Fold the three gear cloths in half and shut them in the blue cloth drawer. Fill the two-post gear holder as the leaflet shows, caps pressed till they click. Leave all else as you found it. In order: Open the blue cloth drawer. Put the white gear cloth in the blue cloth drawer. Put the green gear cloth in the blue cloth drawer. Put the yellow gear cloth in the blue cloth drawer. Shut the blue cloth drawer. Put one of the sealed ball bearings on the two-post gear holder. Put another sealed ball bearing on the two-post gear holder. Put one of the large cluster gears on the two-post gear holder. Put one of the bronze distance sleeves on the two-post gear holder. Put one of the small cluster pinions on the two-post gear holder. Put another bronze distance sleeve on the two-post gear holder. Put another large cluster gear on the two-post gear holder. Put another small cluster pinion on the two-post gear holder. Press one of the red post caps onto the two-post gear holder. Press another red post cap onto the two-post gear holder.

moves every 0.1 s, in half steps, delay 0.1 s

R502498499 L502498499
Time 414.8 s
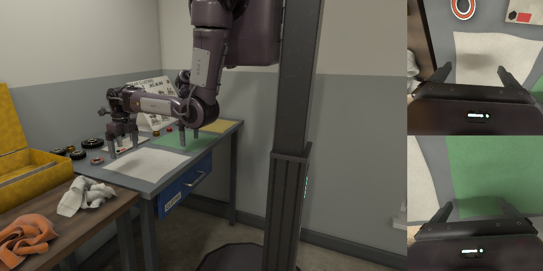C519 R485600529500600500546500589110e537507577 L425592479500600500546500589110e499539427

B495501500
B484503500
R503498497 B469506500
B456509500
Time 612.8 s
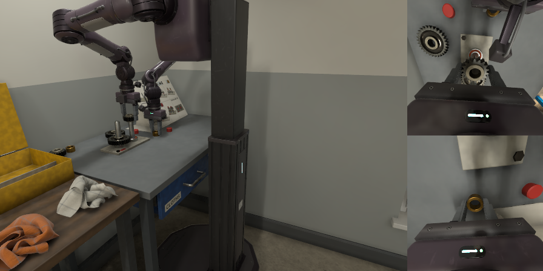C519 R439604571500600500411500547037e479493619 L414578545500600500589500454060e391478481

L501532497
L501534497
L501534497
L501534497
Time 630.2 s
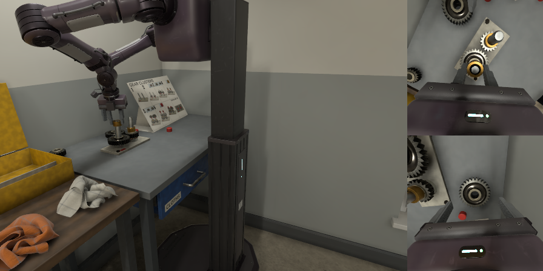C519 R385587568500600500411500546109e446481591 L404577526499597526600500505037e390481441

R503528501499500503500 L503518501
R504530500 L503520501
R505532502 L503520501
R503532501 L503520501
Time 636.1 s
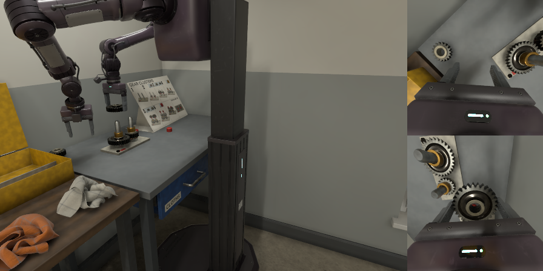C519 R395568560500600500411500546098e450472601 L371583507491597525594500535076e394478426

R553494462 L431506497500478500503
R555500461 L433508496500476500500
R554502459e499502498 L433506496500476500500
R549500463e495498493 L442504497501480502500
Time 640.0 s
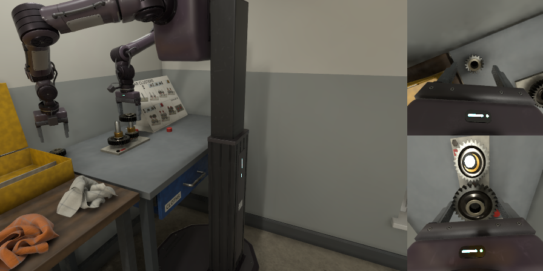C519 R414576545500600500411500546098e452478601 L344586505485597521579500561082e391481436

R503502501 L503518501
R503508501 L503528501
R503510501 L502534499
R503510501500500500500 L504538498
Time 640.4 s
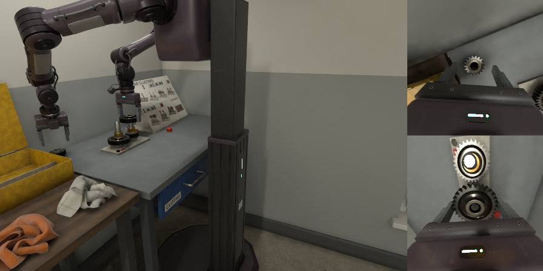C519 R414578545500600500411500546098e452478601 L344591505485597520579500561082e391483438

R503508501 L503538501
R503510501 L503536501e500518526
R503510501 L503534501501500502500e501516523
R503506501 L502526499
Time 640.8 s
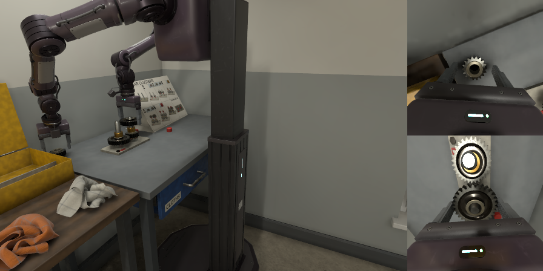C519 R414582545500600500411500546098e452480600 L344600505485597521579500561082e392487442

R503502501 L504518498
L504510498
R503496501
hold
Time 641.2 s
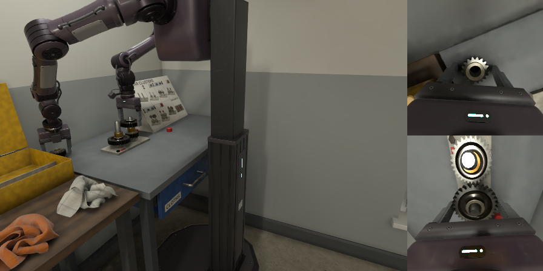C519 R414583545500600500411500546098e452481599 L344604505484596521579500561082e392490444

hold
L503496501
hold
L503496501
hold
L503496501
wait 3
R503496501
R503498501
R503500501
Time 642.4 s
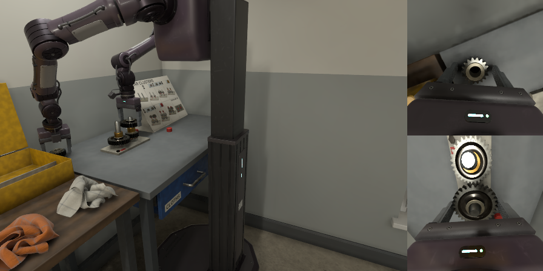C519 R414583545500600500411500546098e452481599 L344604505484596521579500561082e392490444

R503500501
R503500501
R503502501
R503504501
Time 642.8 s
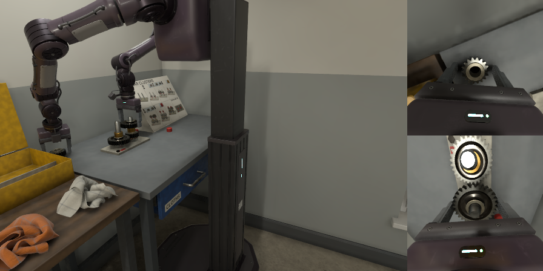C519 R414584545500600500411500546098e452482599 L344604505484596521579500561082e392490444

R503506501
R503494501
hold
hold
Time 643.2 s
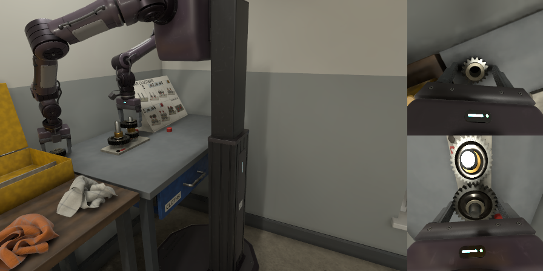C519 R414584545500600500411500546098e452482599 L344604505484596521579500561082e392490444

hold
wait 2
R503498501500500500512 L503496501500500500460
L503496501500500500460
L503498501500500500460
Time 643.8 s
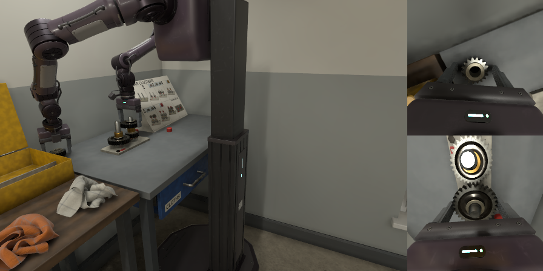C519 R414584545500600500411500546098e452482599 L344604505484597521579500561082e392490444

L502498499500500500460
R504500500 L504498500500500500460
L502498499500500500490
L502498499500500500490
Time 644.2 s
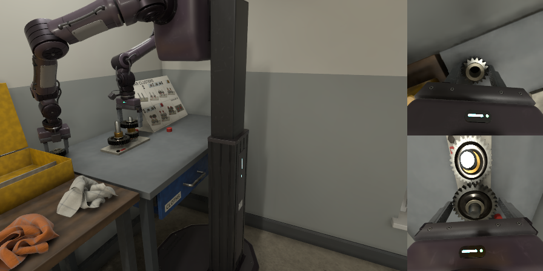C519 R414584545500600500411500546110e452482599 L344604505484597521579500561061e392490444

L503498501500500500490
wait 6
L504500500
hold
hold
R503490501 L504486500
R503482503 L506470499
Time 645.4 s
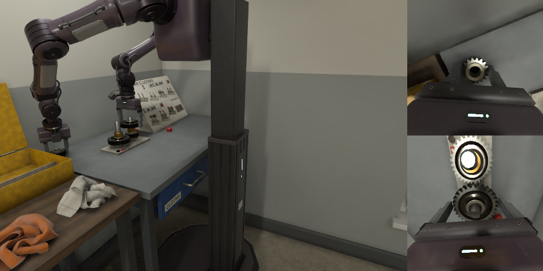C519 R414584545500600500411500546110e452482599 L344604505484597521579500561061e392490444

R504474505 L503448503
R508468508 L508434503
R512470512 L515426504
R518478521500500500495 L525428507498498501500
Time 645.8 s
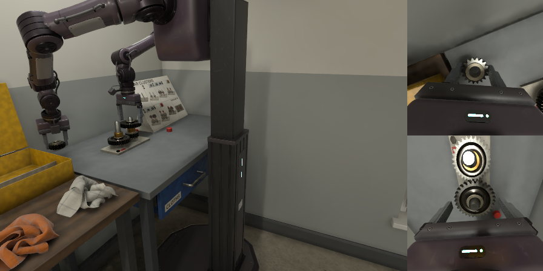C519 R414578546500600500411500546110e452480601 L345593505484597521579500561061e392485439

R522486530 L539436514e498470481
R524494535498500501491 L554444518
R527498538 L563450519
R531500537500500500494 L564450518
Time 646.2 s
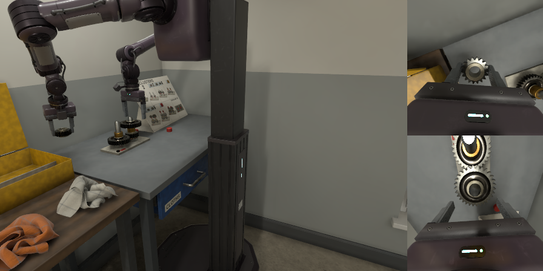C519 R419576552500600499411500546101e457477607 L354580508484597520579500562061e392479433

R530502535 L564450518
R531506532500500500495 L563452519500502500500
R533508531500500500500e526494524 L561460519500506500500
R533508531500500500494 L555466517500508500500
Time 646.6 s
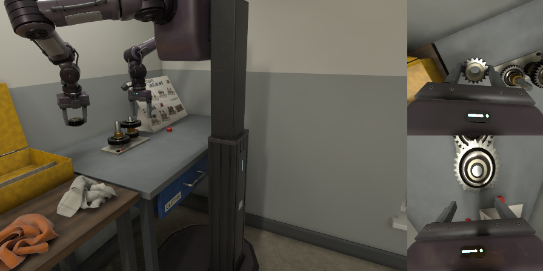C519 R425577560500600499411500546090e463477614 L367570512484597520580501561061e393476430

R531508532 L547478517500516500500
R533508531500500500495 L541490515500524500500
R533510531 L539496516500528500500
R535510531500500500494 L537498515500528500500e494494511
